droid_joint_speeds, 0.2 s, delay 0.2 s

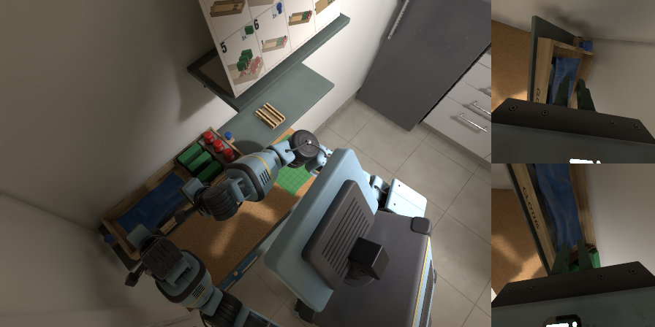R joints 143 5 -82 73 -116 91 -9, 644 9 1182, 73 -5 -68, 65 -24 72, 16. L joints 109 1 -12 78 12 -108 -90, 702 173 1182, 72 -9 -68, 65 -23 72, 16. Torso joints 366. Base. Camera 320 178 1978, 22 -38 -90, -90 -43 -4

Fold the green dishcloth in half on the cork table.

[0.07, 0.10, -0.13, 0.70, -0.29, 0.13, 0.50, 0.49, -0.44, 0.09, 0.07, 0.93, -0.07, -0.06, 0.12, 0.49, -0.002, 0.000, 0.000, 0.00]
